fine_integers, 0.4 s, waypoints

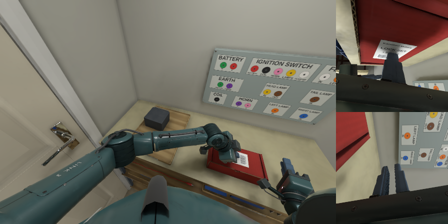R 280 -472 112, 83 -56 -9, 19 12 97, 12. L 342 -319 82, -3 -69 -72, 95 -24 20, 0. Base. Camera 113 -6 554, 75 -6 -66, -7 -100 0
27973,-47159,11206,14038,9462,5785,1245,34168,-31920,8167,20110,14397,-6083,0,0,0,0

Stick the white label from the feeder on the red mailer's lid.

27970,-47189,11202,14040,9459,5789,1245,33095,-34328,7895,20103,14392,-6082,0,5,0,1
